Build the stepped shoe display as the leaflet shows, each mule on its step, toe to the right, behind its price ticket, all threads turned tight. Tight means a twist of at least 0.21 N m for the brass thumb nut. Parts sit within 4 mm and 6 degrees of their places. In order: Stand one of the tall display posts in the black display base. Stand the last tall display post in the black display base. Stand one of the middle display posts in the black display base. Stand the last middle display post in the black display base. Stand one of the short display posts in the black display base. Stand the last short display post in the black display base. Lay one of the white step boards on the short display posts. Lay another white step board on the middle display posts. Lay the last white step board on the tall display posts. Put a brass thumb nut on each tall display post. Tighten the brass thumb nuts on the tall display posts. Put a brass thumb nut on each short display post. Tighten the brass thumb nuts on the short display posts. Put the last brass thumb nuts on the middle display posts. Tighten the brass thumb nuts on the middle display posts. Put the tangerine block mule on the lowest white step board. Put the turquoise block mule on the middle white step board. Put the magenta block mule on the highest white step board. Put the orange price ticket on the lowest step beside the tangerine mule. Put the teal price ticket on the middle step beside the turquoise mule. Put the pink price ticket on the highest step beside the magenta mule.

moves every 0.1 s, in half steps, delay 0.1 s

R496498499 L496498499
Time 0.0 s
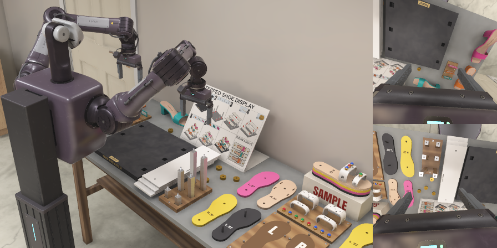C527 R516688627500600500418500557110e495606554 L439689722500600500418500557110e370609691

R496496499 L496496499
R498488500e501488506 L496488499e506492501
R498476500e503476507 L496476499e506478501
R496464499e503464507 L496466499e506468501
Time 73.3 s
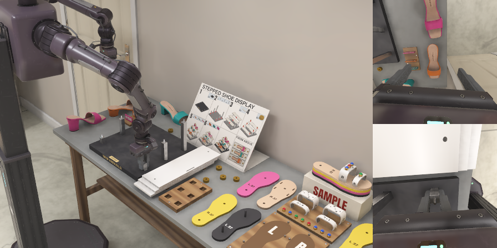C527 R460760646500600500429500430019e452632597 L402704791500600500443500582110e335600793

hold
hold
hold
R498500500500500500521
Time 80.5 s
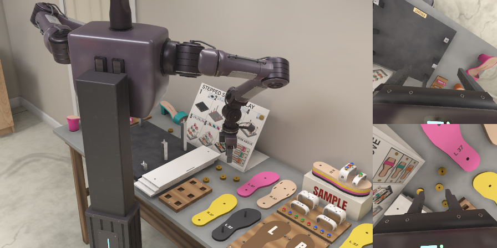C527 R552744644499600499506499400056e581626594 L422707710501600501410500543110e364601677

R485502514498462502540 L534528443502536498500e511524508
R483502515498464502533e492502533 L534528443502536498500
R483502515500464502500 L533528443502536498500
R485502518502462502500 L534526445502536498500
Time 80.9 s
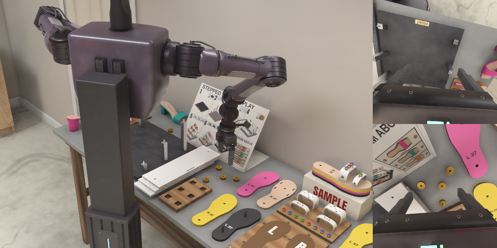C527 R548745647498600498533499406110e580627600 L430713698502600502425500566110e367605678

R485504514500462502500 L534528443502536500500
R485502514500464502500 L534526443504536501500
R485502514500464502500 L534526443504536499500
R483500515500464502500 L534528443502536498500
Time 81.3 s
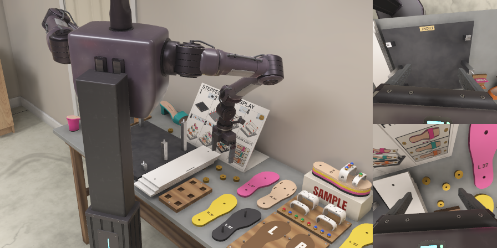C527 R545746651497600497559499419110e578627605 L438720686503600504446499584110e373608682

R483500515499464504500 L534528443502536498500
R485502516499462504500 L533526443502536498500
R485502516502462502500 L533526443504536501500
R483502513502464502500 L534528443504536501500e559520512
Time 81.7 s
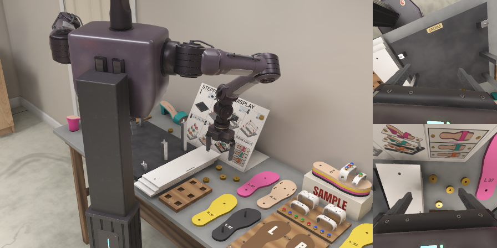C527 R542747655496600496579501439110e576628610 L446726673505600504471497596110e382612685

R483502513502464502500 L534528443502536498500e560520507
R485502516501464504500e484498534 L534526445504536499500
R485502516499464504500 L534526445504536501500
R483500517502462502500 L534526445504536501500
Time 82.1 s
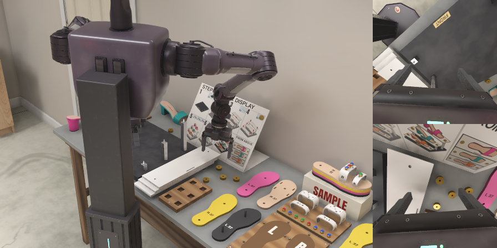C527 R539748658494600495593503464110e574627615 L454732661506600506499494600110e396617686

R483500515502462502500 L532528445504536501500
R485502514501464504500 L533528443504536501500e548542490
R483502513501464504500 L534526443504536501500e544552483
R483502515501464504500 L534526443504536499500e552540481
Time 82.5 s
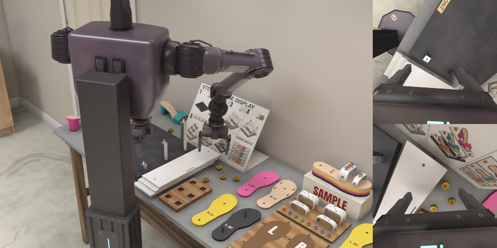C527 R536748662493600494599506492110e571627621 L462739649507600507527492596110e409625685

R483500515501464504500 L532526445504536499500
R483502515502464502500 L532526445506534501500
R483502515502464502500 L534526445506534501500
R483500515501464504500 L532526447504534501500
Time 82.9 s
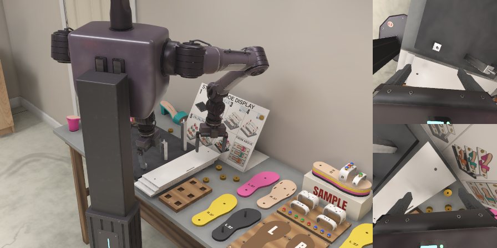C527 R532749666492599493598509520110e567627626 L471745637509599508552488585110e422633680

R485500516501464504500 L529524450504532501500e534538469
R483502515501462504500 L524520458504526501500e513546472
R481502515503464505500 L516514468504520501500e504540478
R483502513503466505500e486510512 L507508483502512500500e500522488
